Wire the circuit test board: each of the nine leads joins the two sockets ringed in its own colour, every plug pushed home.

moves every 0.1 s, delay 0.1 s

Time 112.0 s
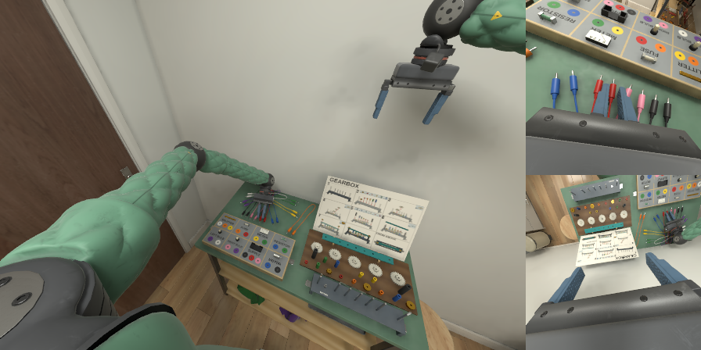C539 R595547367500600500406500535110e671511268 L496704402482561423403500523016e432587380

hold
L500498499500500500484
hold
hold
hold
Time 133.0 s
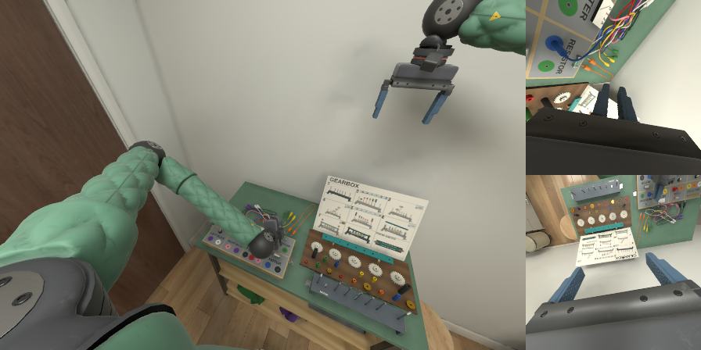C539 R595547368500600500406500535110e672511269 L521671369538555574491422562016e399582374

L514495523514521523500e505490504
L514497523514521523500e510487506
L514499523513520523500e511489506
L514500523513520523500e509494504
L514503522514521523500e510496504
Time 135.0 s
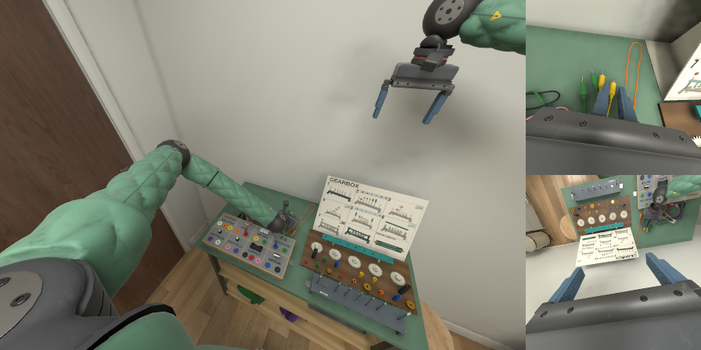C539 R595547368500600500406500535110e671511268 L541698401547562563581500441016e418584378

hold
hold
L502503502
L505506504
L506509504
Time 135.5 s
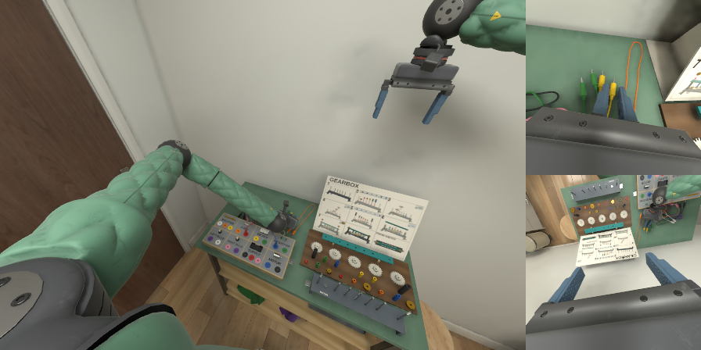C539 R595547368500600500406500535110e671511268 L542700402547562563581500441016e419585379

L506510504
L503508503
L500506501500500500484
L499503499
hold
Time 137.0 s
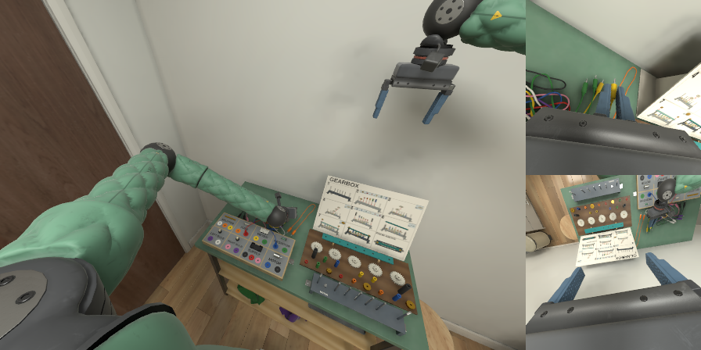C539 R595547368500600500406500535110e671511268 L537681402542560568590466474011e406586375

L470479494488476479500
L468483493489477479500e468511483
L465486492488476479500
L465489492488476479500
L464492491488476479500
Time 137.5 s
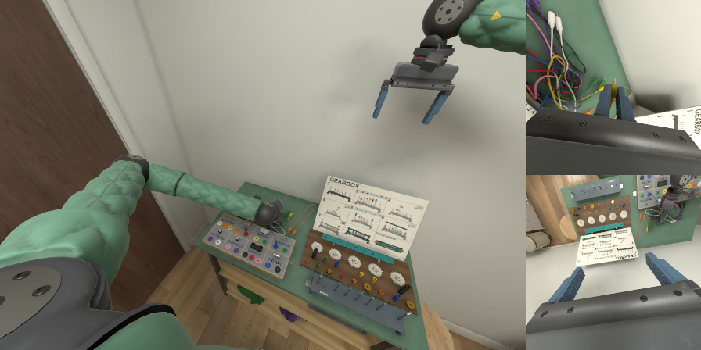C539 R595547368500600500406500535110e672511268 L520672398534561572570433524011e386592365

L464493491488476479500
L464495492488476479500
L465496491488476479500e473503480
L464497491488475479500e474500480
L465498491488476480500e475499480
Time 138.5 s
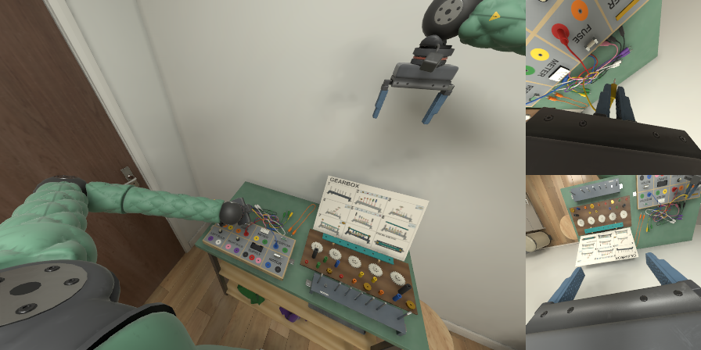C539 R595547368500600500406500535110e672512269 L481670389522572565459446574011e351593338

L467505491488476479500
L468508491488476479500
L469511491488477480500e483486482
L471518492489478481500
L476525493490481484500
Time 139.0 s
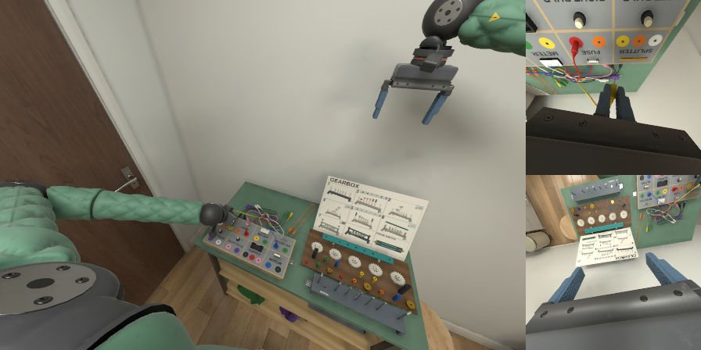C539 R596547368500600500406500535110e672512269 L463676385524577559416486552011e338586325

L485529495494489491500
L493528497498496497500
L499521498
L501512498
L500505498
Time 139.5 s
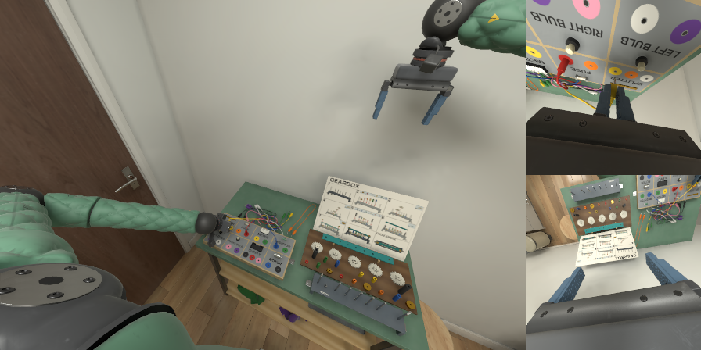C539 R596547369500600500406500535110e673512269 L458690383525579556409500540011e336588321

L500501499
L500500499
hold
hold
hold
hold
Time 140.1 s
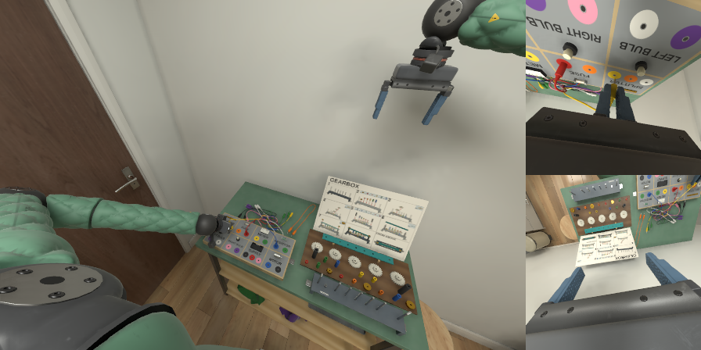C539 R596547368500600500406500535110e673512269 L457692384525579556409500540011e336589321

hold
L502497498
hold
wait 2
L502500499
L503501499
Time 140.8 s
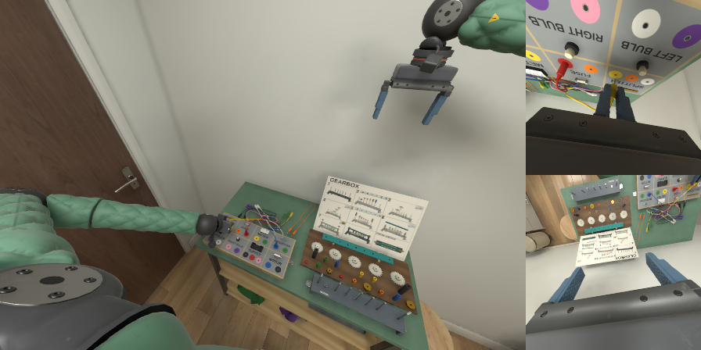C539 R596547368500600500406500535110e673512269 L458691383525579556409500541011e336589321

L502502499
L501502498
L501503498
L500505498
L500507498
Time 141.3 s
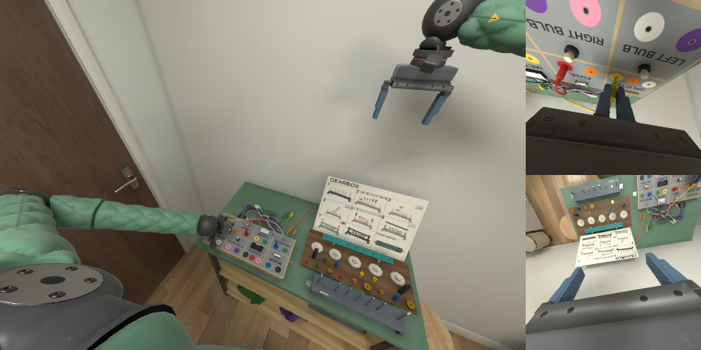C539 R596547368500600500406500535110e672512269 L459693383525579556409500541011e337591322

L500511498
L500517498
L500522498
L501518499
hold
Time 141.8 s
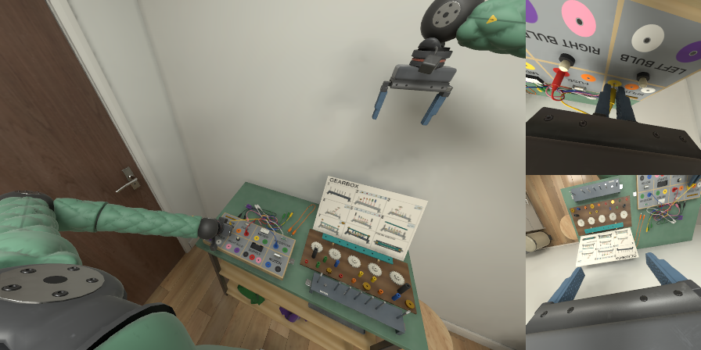C539 R596548369500600500406500535110e672512271 L458698384525578557408499540012e338594323

R501498497 L501499499500500500500
hold
hold
hold
hold
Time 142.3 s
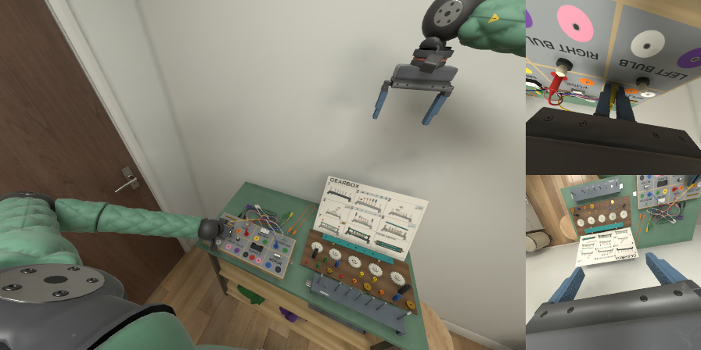C539 R596547368500600500406500535110e673512269 L458698383525578557408499540011e338593322

hold
L501499499501500500510
L501499499501500500505
hold
R501499498
L501498500
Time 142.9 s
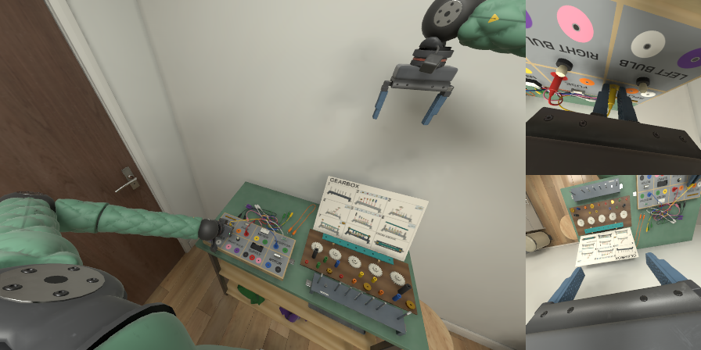C539 R596548369500600500406500535110e673512269 L458698383524578558408499540016e338594322

L502491502
L503483503
L503480503
L503480504
L502487502
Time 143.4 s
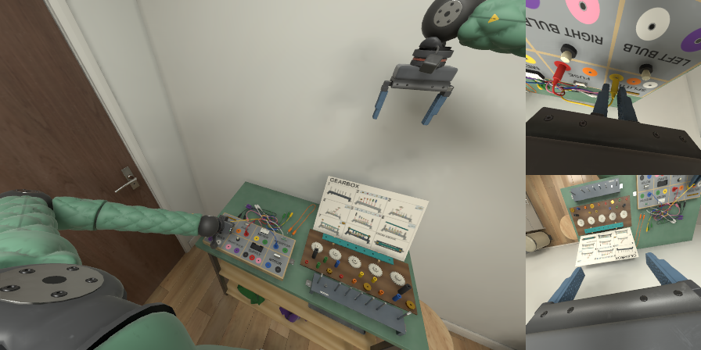C539 R596548368500600500406500535110e673512269 L459693385525578558408499540016e338592322

hold
hold
L501499498500500500484
hold
hold
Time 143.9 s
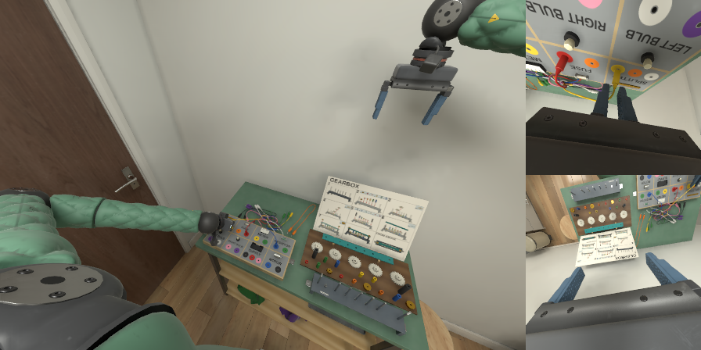C539 R596548368500600500406500535110e673512269 L459690386524578557408499540009e337590322

hold
hold
L500501499
L500504499
L500507499
L500510498
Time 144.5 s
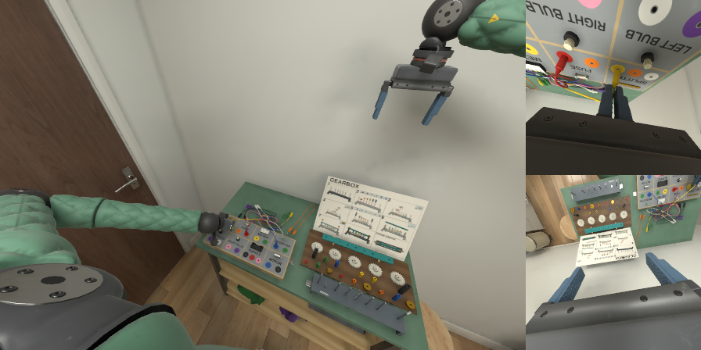C539 R596548369500600500406500535110e673512269 L459690386525578558408499540006e337591322

L500513498
L500514499
L501511499
hold
hold
L501512499
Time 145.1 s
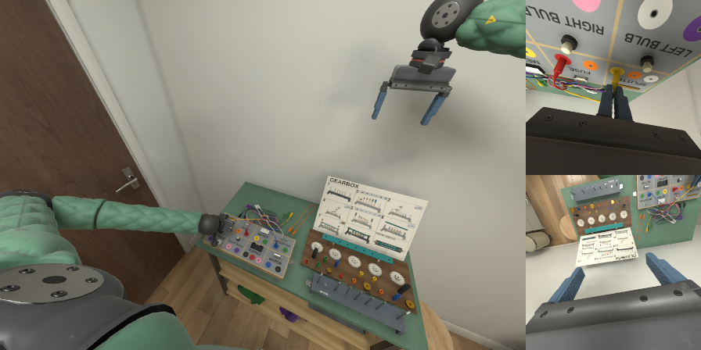C539 R596548369500600500406500535110e672512271 L459692387525577559408499540006e338592323

L501513499
hold
hold
R492509503 L501506498
R483521507499500501488 L501501498498500500510
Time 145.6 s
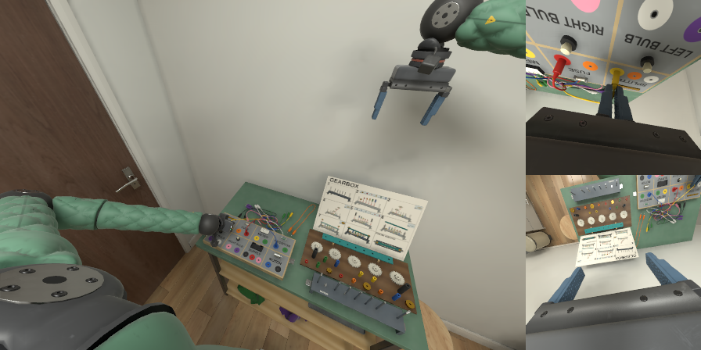C539 R596548370500600500406500535110e672512271 L459692387525577559408499540006e338592323

R475531510497501501500 L501500499
R472536511497501501476e486513530 L500498498498500500500
R471540510498500501500e485514530 L498490494496498500500
R472542509498501501488e485517530 L497480490493495500500
R473542509498501502500e484520531 L498472489490492499500
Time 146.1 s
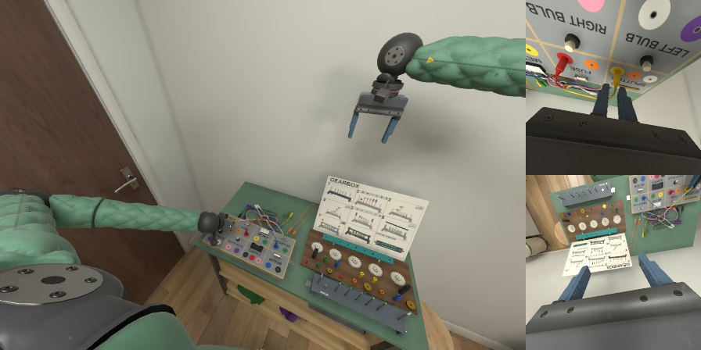C539 R581568375499600495407501536076e667517281 L459689384523580555407501538016e337590321

R474543510498501502488 L499468492487490499500
R475544510498501501500 L503469495485489500500
R474545511498500501488 L507469499484489499500
R475545511497500502500e479524530 L512472503484489499500
R476546510497501502488 L516475505485489499500e518503523
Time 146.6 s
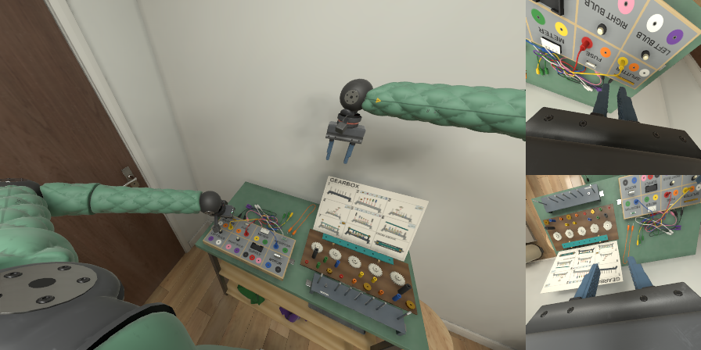C539 R566593382496599490407500537050e659529296 L460673382516592536402510518016e337584324

R477546509498501501500 L522478506485489499500
R477546509498501501500 L525482507485489499500
R477546509498501501500 L528489507484489500500
R478546508498501502500 L529493508484489500500
R479546508498500502500e474531524 L530498509485489499500
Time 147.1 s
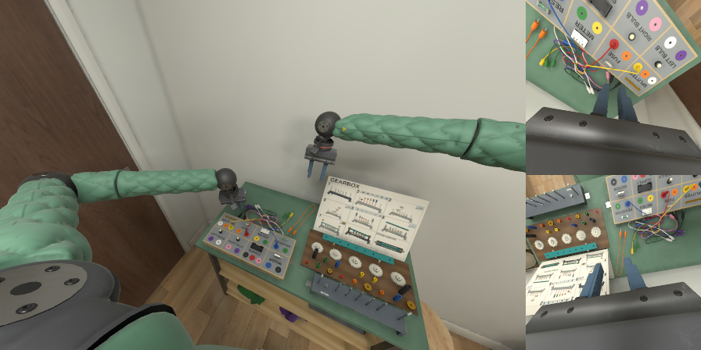C539 R553619388494599484408501539038e649542308 L473665386512599511401513493016e348588336

R479547508498500501497e474530522 L529502508486489499500
R479548507498501501497e472533522 L527508507485489499500
R481547507498501501497 L524512507485489499500
R481550506498501501500 L520520504485489499500
R482549507498501502500 L515524503486489499500
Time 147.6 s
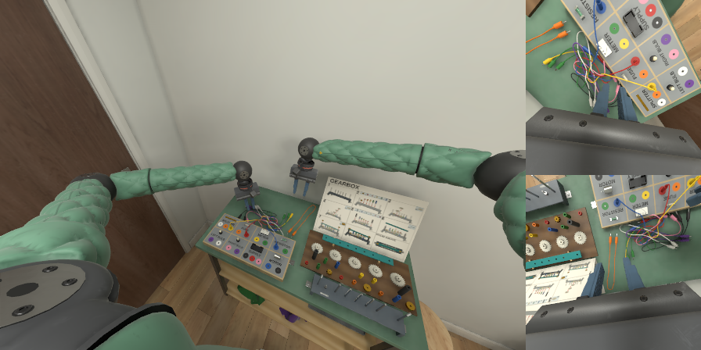C539 R542647392492597479408501540035e637559318 L487671391514598485405509469016e363598347

R483548507 L509526502485489499500
R484549506499500501500 L506527500486489499500
R486549505e470535512 L503526499490492499500
R488550504e471533510 L501523499494495500500
R490551503 L500513499497497500500
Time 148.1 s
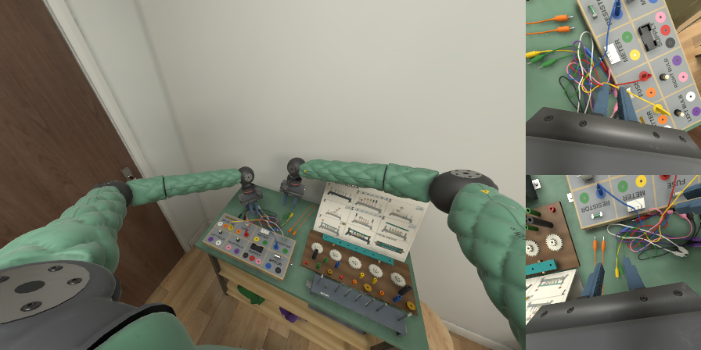C539 R532677396490597476409500541035e622579324 L491686392521591464413500451016e372608348

R493550502
R497542501 L501499498
R498533499
R500518499
R501505498500500500500
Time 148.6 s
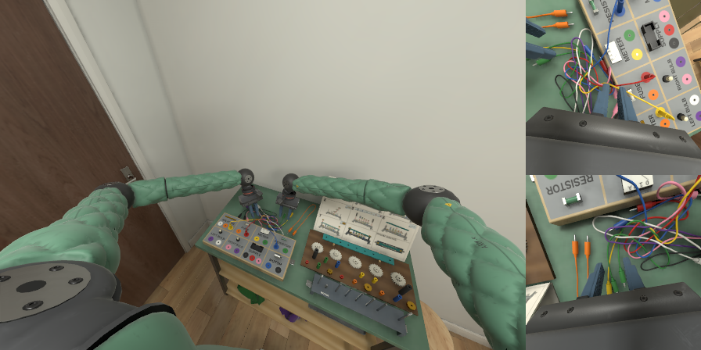C539 R530697397489597476409500541035e615590325 L491687392521591464413500450016e373609348

hold
R500498499
hold
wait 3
R501498498
R501497497
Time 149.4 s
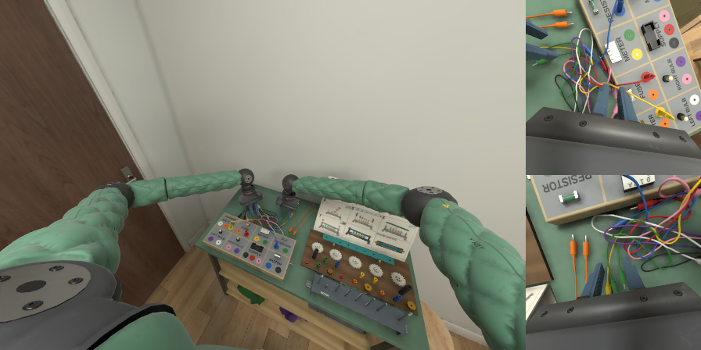C539 R530698398489597476409500541035e614592325 L491687392521591464413500450016e373609348

R501497497
hold
hold
R501504498
R501511498
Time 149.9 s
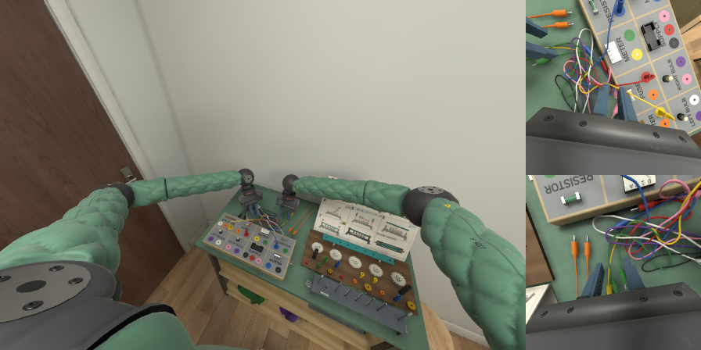C539 R530697397489597476409500541035e614592324 L491687392521591464413500450016e373609348

R501514498
R501514499
R501512499
R501509498
R501504499
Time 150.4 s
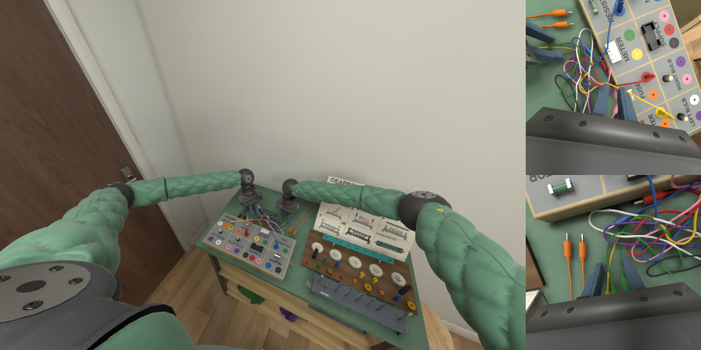C539 R530705397489596476409500541035e612596324 L491687392521591464413500450016e373609348

hold
R501500499501500500465
hold
hold
hold
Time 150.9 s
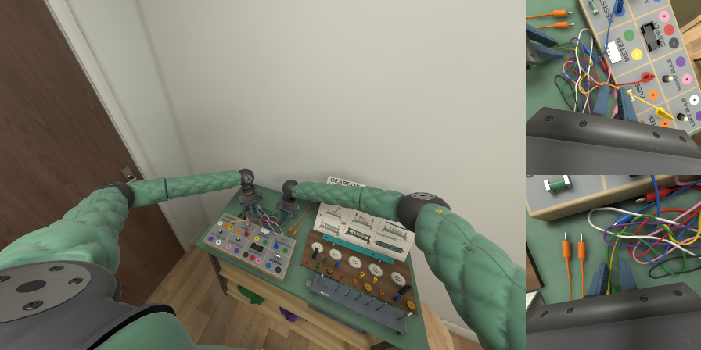C539 R530706397490597477409500541004e612596324 L491687392521591464413500450016e373609349

hold
hold
hold
hold
R501497503498500501500
R503494507495500502500 L501498499500499500500
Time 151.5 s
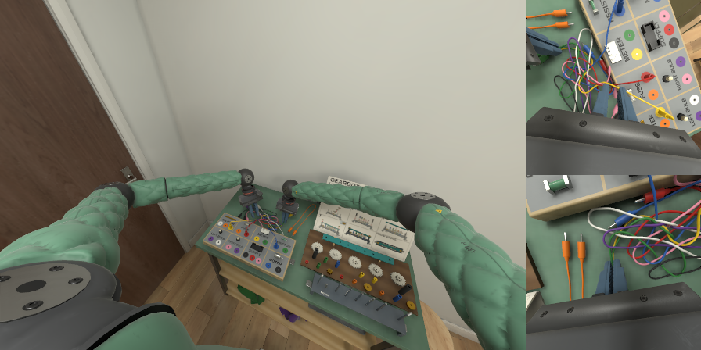C539 R530706397490597477409500541003e612596324 L491687392521591464413500450016e373609349

R504493510494501503500 L506498497499495498500
R506495511494500503500 L512497495498490496500
R506496511494500503500 L516497494497486495500
R505497511495500502500 L518497493496483495500e502508497
R506499511495500502500 L518499493496482495500e502509496
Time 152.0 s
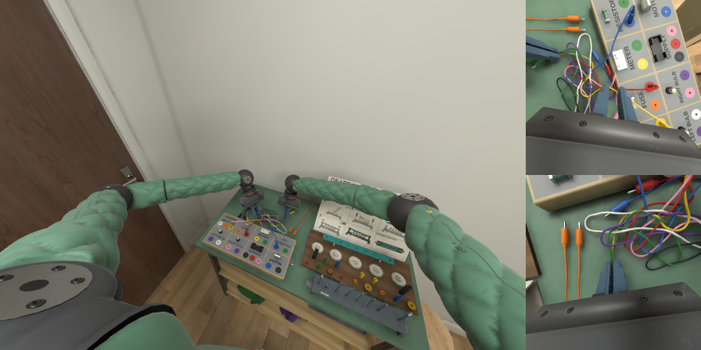C539 R533704404484592465409500541003e605600326 L496687390532588465423503436016e371611346

R505498510495500502500 L519500494496483494500e502511495
L519501494496483494500
R501499500 L518503494496482494500
L517504494496482494500
L516507494496482494500
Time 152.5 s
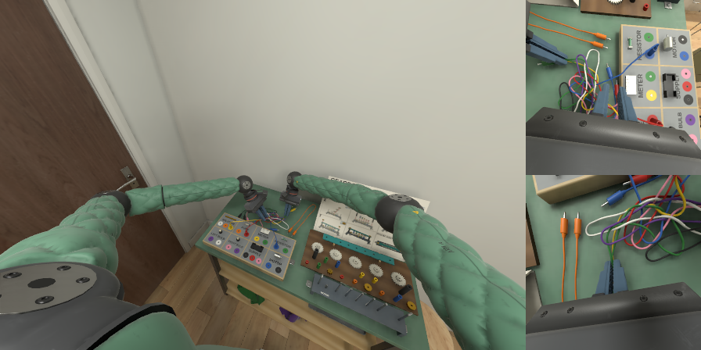C539 R534704407482590460409500541003e600601326 L506688388550582471446504416016e370615342

L514509495496483494500
L511512496497483494500
L507512498497484495500
L504511499497487496500
L502506499498493497500
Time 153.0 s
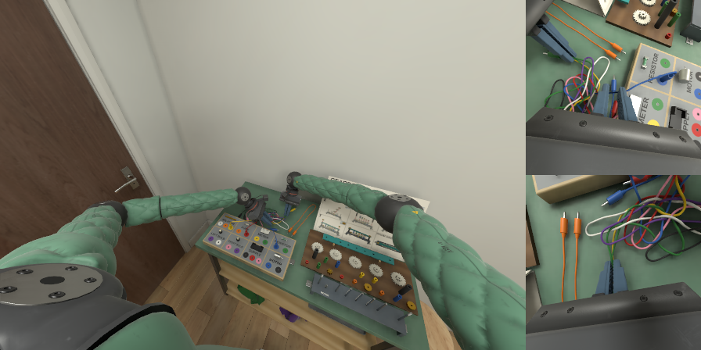C539 R534704408482590460409500541003e600601327 L512694387567573486478501402016e367622336

L501501498500498499500
hold
hold
hold
hold
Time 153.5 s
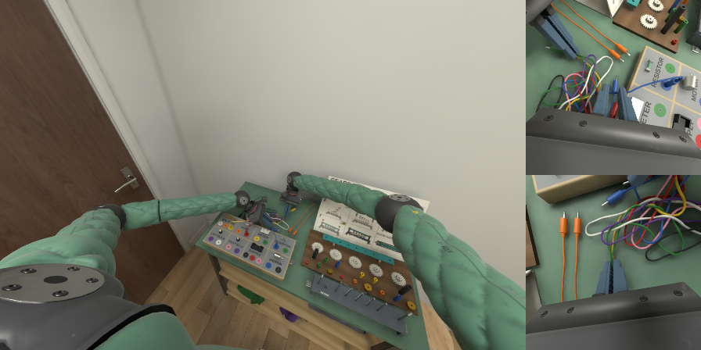C539 R534704408482590460409500541003e600601327 L512696387568572488482500402016e367622335

L507494496500505499503
L514492494500512498500
L520497492499516498500
L520505491499516499500e530513514
L515515492500510499500
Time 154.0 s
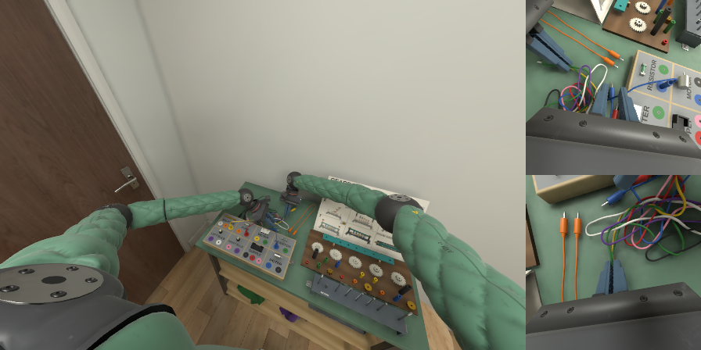C539 R534704408482590460409500541003e600601327 L517694385567570477468500405019e373625338

L507521496
L501520497
R500497498 L499514499500500500500
L497508501
L496502504
